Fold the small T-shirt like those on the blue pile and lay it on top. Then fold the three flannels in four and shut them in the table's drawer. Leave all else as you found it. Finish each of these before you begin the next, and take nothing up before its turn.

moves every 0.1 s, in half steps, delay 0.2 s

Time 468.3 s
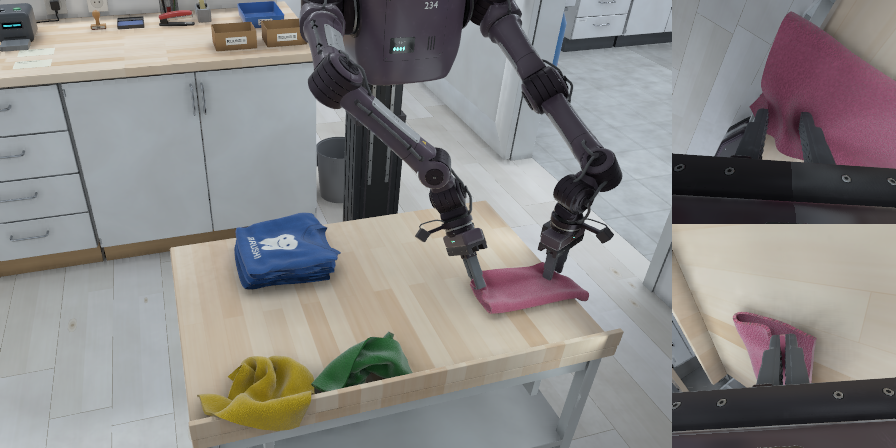C535 R584726516535577447477562575003e501623561 L629728531500600500425499434032e628645607

R498498501 L502498509
R499496504 L502496509
R499494504 L502492507501498496503
R498494506 L498488506501498498497
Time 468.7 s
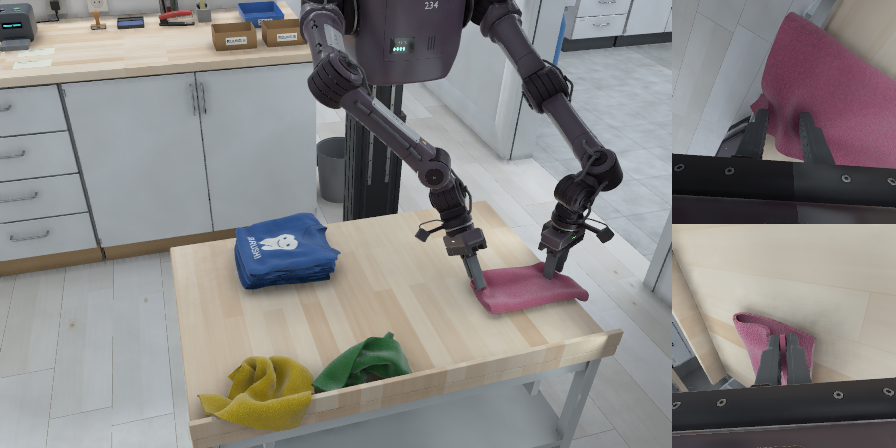C535 R584725516534577447478562575019e500623561 L629727532500600501425500434035e628644606

R498496506502500501500 L497486503
R498494506502500501504 L497484503
R497490511500500500500 L499480504499502502504
R493484517 L501476504499504504500
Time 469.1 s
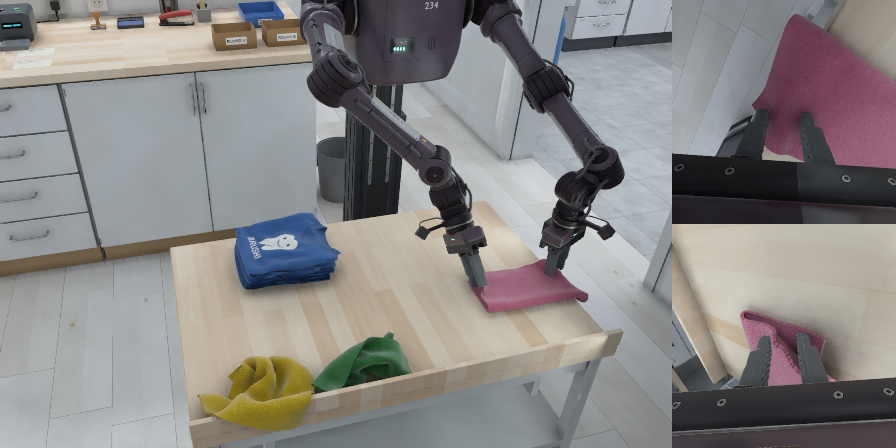C535 R584724516534578447477562575029e500622560 L630725532500600501425501433032e628644606

R489478524 L501472504497506510500
R487476529 L500468506494508513500
R487474529 L502468507494508513500
R487472521 L503470505493510515504
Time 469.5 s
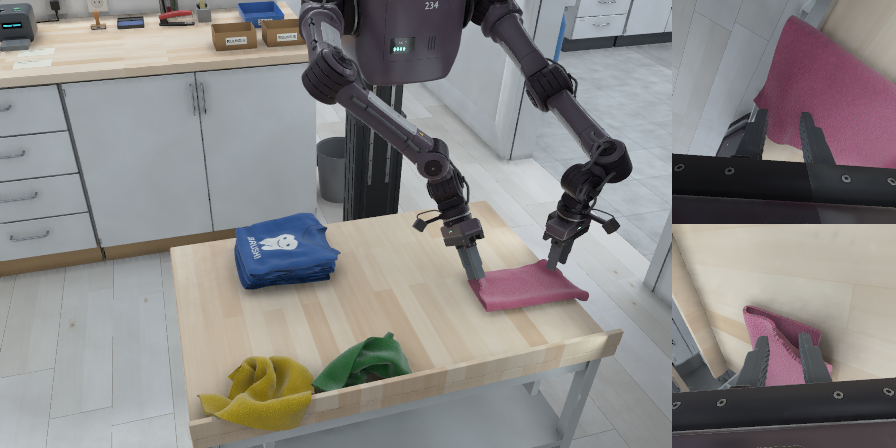C535 R582721521534578447477562575030e496619560 L630720532494600498423494437036e631643608

R488476513502500501500 L502472499494510513500e519464491
R488480507 L507480504497508511500e526450489
R488480505504500499500 L512484508497506511500e523458492
R482474503506498500500 L514482508493508515500e520470496
